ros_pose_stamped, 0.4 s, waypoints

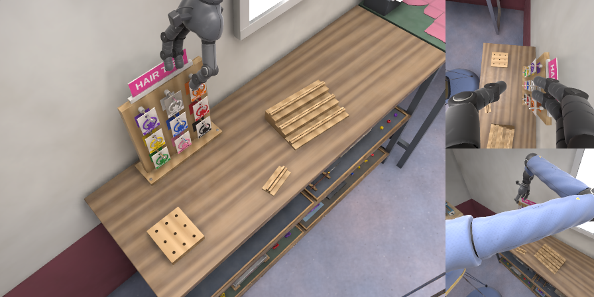R 808 -118 452, 17 37 -91, 97 -22 9, 51, tips 0 -38 177, 15 36 178, -15 36 178. Base. Camera 340 300 1069, 37 -41 -83, -79 -61 -5
pose: {position: {x: 0.8076, y: -0.1185, z: 0.4519}, orientation: {x: -0.760, y: -0.616, z: -0.185, w: 0.093}}
gripper: {position: 0.0513}
thumb: {thumb_x: 0.0000, thumb_y: -0.0377, thumb_z: 0.1767}
index: {index_x: 0.0152, index_y: 0.0362, index_z: 0.1784}
middle: {middle_x: -0.0152, middle_y: 0.0359, middle_z: 0.1784}
base: {forward: 0.0000, left: 0.0000, turn_left: 0.000}

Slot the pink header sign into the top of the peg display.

finished: true
